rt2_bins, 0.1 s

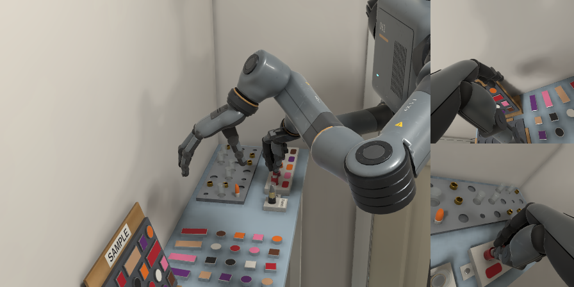R 332 -290 64, 0 1 -100, 40 -92 -1, 0, tips 17 39 123, 24 53 123, 6 58 125, -14 43 57. L 513 76 274, 0 0 -100, -100 0 0, 96, tips 17 13 122, 29 -106 123, 6 -107 125, -18 -107 121. Base. Camera 552 1168 821, -4 -91 -42, -100 6 -4

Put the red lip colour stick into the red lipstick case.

0 128 128 125 128 128 128 255 128 128 128 128 128 128 128 128 128 128 128 128 128 128 128 128 128 128 0 128 128 128 128 128 128 128 128 128 128 128 128 128 128 128
